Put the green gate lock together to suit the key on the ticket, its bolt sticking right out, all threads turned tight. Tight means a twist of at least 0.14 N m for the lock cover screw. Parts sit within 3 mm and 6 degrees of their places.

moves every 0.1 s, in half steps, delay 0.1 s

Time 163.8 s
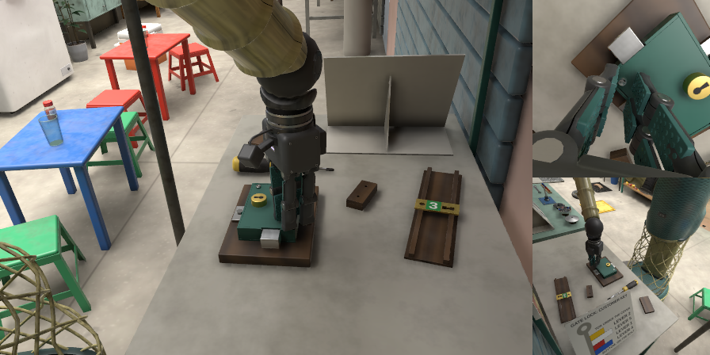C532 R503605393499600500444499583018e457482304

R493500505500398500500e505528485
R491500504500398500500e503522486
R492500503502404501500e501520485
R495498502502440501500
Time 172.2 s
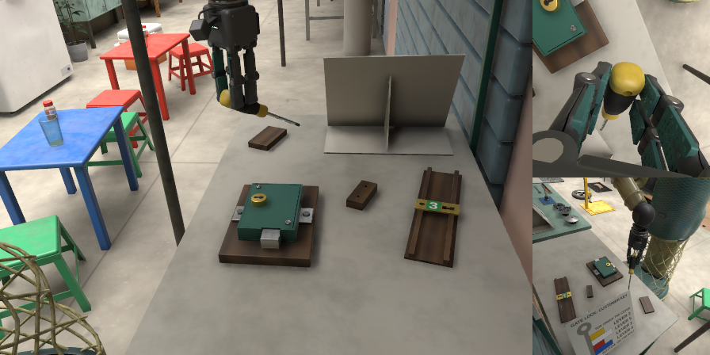C532 R482573442496600498435499576032e458466337

R504462473466438523500e507506548
R504464473463438520500e502496559
R505468471462438514500e497490564
R507472472460438509500e492484565
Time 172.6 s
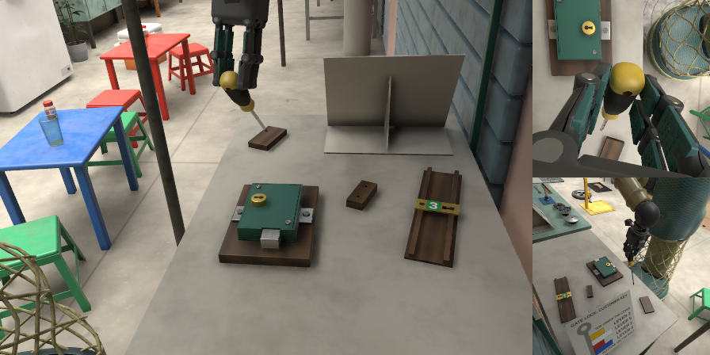C532 R483564435485594469408498539032e461468346

R507476472458438504500e478464572
R507480472458438499500e457438581
R508482475461440494500e438420590
R509484473461438489500e436426580
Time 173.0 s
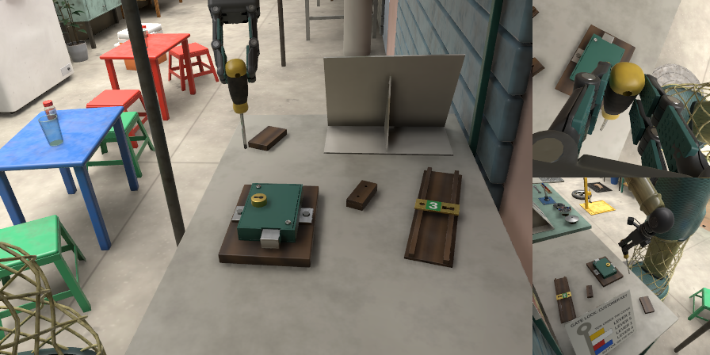C532 R485558428506577437401498488032e452455365

R511490474462440486500e452450556
R510502476468448484500e468470542
R509512482477460488500e480484530
R504516493487480494500e493498519
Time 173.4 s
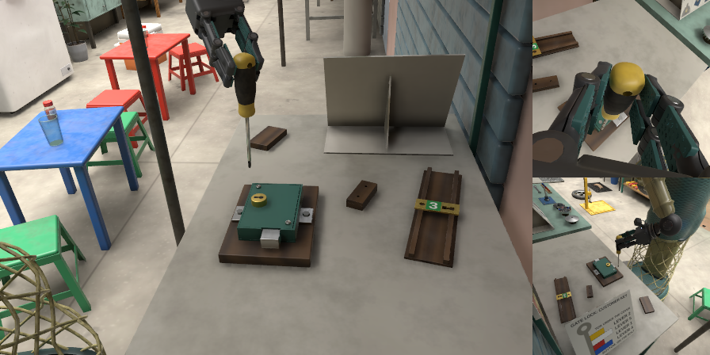C532 R487557423540557428413498450032e445447375

R500518500
R500518500
R500514500
hold
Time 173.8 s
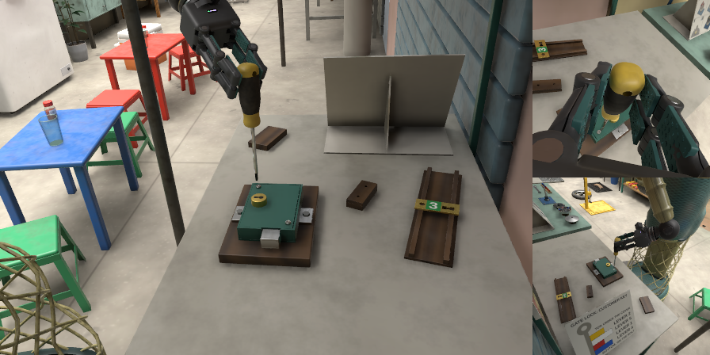C532 R488561422545554429416498446032e446449377

R497502501
hold
hold
R500502500500498500500
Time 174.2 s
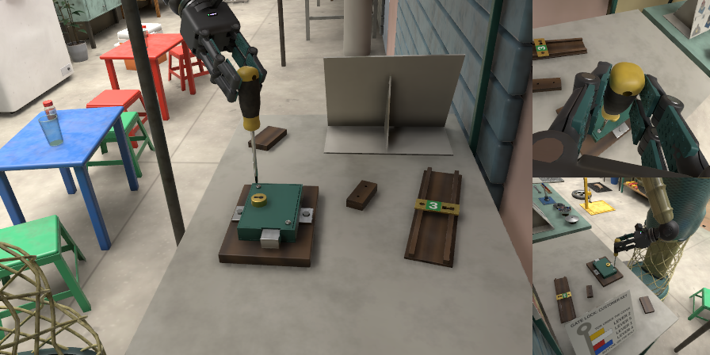C532 R487562422545554429416498446032e446449378

R502504501502498501500
R502508501
R500510500
R500512500
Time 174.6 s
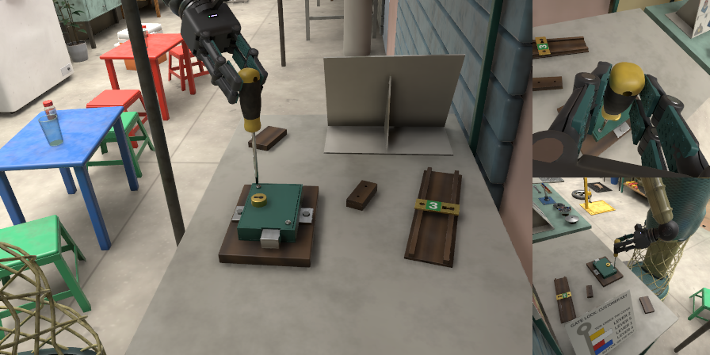C532 R488563422545555429416498445032e446450378

R500510500
R498506499500500500500
hold
R500506500
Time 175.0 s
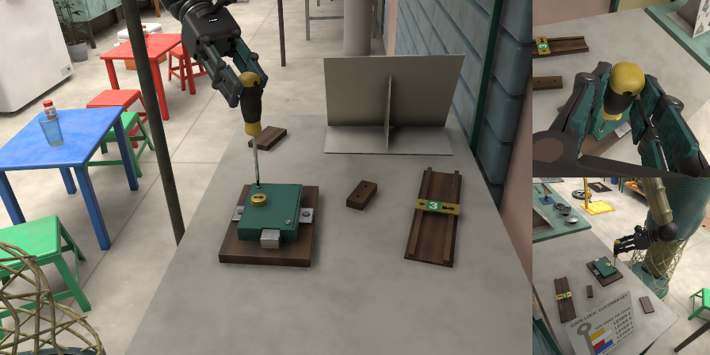C532 R487564423546554429417499445032e446450378

hold
R502506501501502503500
R504506502501520503500e516520504
R504506502502538501500
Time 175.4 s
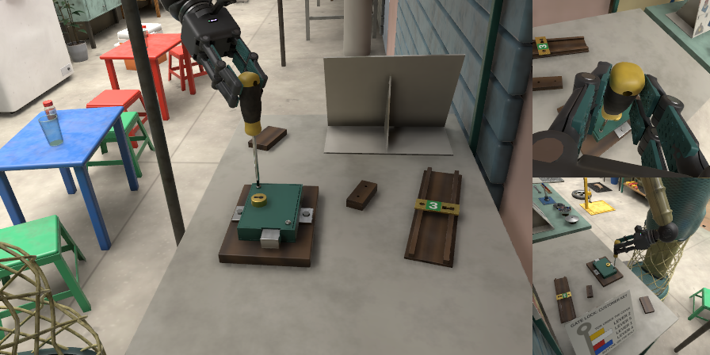C532 R488564423545554429416499445032e446450379

R505506503502546501500
R505506503500548500500e497514543
R505506503501548498500
R505506503501550498500
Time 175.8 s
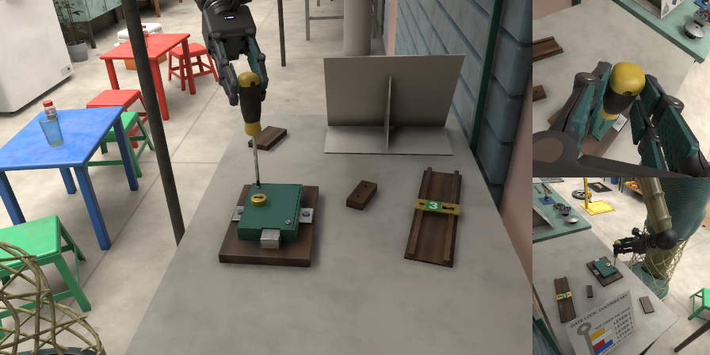C532 R489564423520554418403497475032e448455385

R508506502501550498500
R507506499501550498500e510520516
R507506499502550496500e500512522
R506504501502550496500
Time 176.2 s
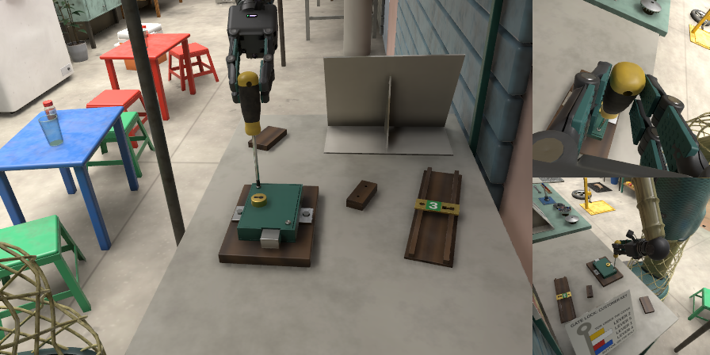C532 R490564423485553417401497516032e451461390

R507504499501548498500
R508504497501550498500
R506504496499552497500
R505504498499548497500
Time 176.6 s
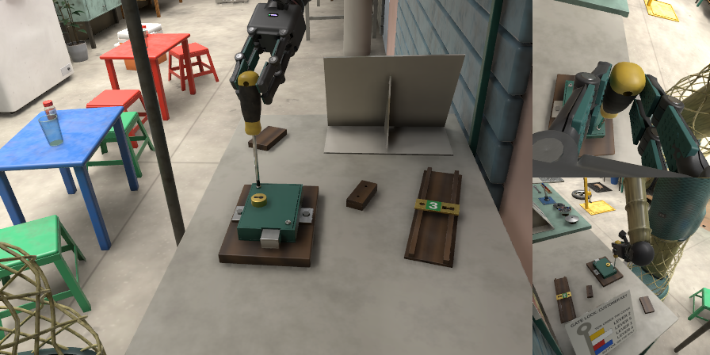C532 R492564423457554428413498550032e455466388

R503504499499530497500
R501504498501514498500
R498504499501506498500
hold
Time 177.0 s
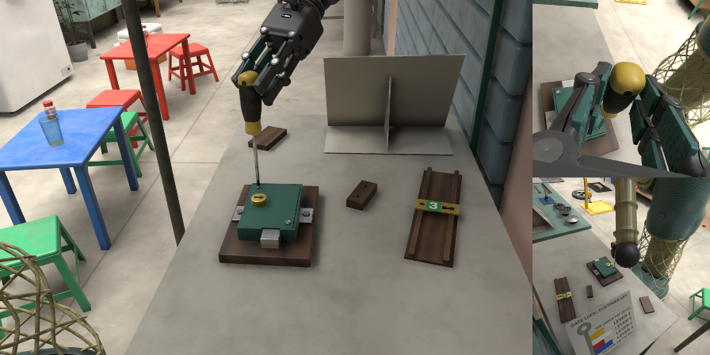C532 R492564423446554435423498563032e456467387

R500504500501502498500
R498504499501490498500e501498498
R497504501501480498500
R497498501500484500500
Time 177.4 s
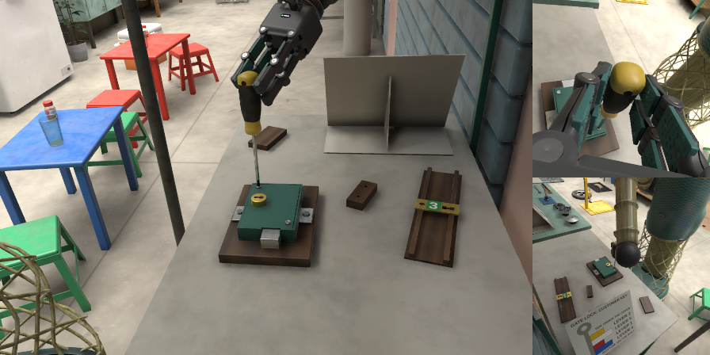C532 R492564423449554433420499559032e455466387

R499490502500490500500
R498484499502478501500
R496480498501468498500
R502474487500482500500
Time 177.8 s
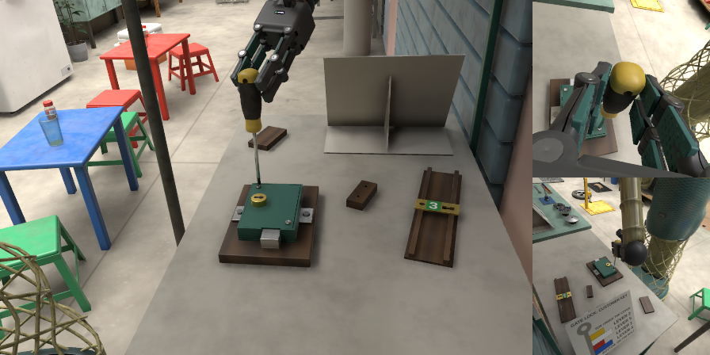C532 R492563423457554428413498550032e454464388

R514474471500504500500
R529486443499522502500e496486480
R537494425499532502500e504494473
R537496425500534500500e508498470
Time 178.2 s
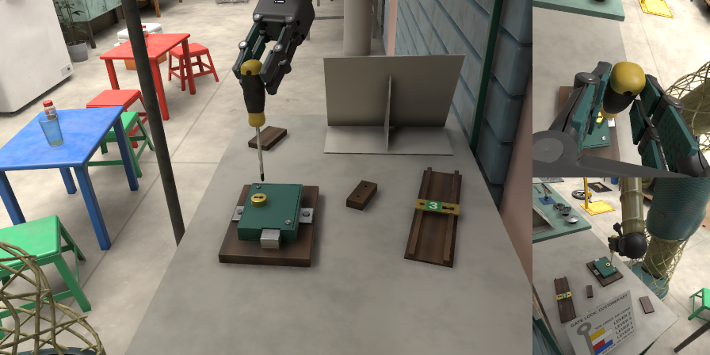C532 R495558413455554429415498552032e452459384

R537498425500532500500e507500477
R537496427498530499500
R530498439498524499500
R517506466500514500500
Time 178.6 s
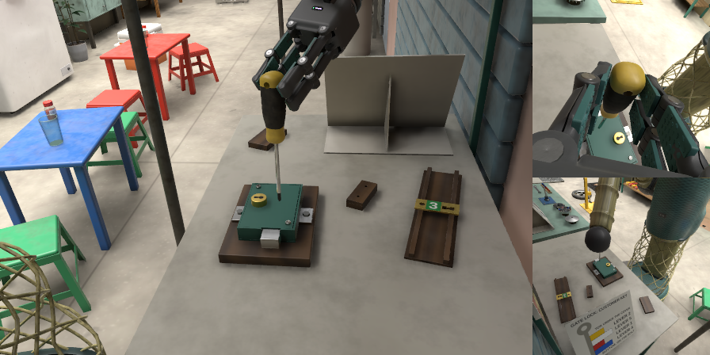C532 R502558399441554440428498569032e453460378

R504516491
R499518502
R498514504
R500508500
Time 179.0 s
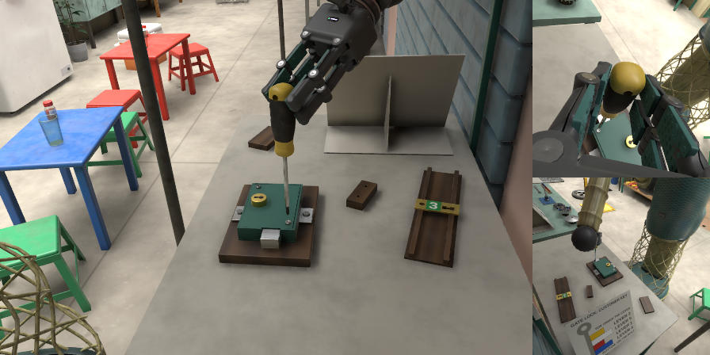C532 R504560394437554444433498574032e456462375

hold
hold
hold
hold
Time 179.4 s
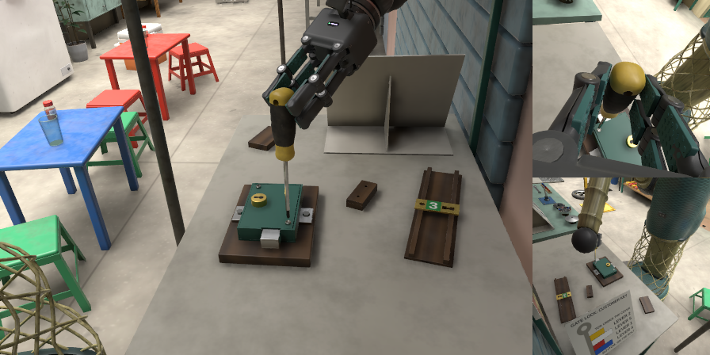C532 R504561394437554444432498574032e456463376

R499502497502500501500
R498504495506500501500
R500508496
R499510497
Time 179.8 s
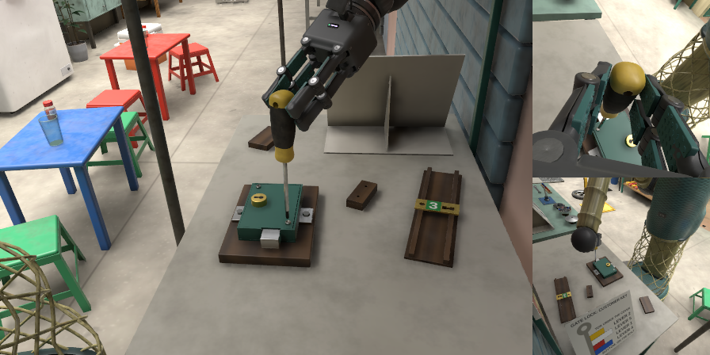C532 R504562393437555446432495574032e456463374

R500512500
R499510502
hold
hold
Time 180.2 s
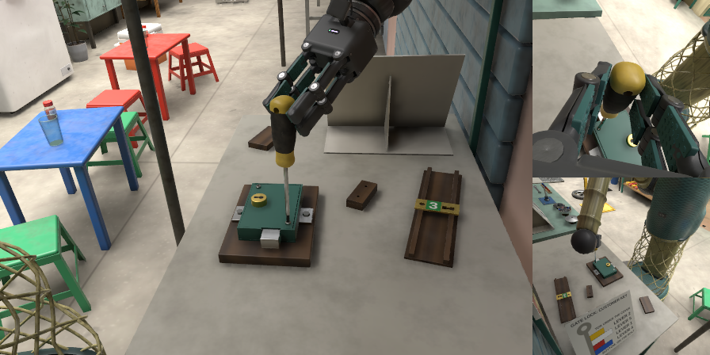C532 R504564394437555445432496574032e457463374

hold
R502506496502520501500
R503504495502540501500
R505504494502550501500
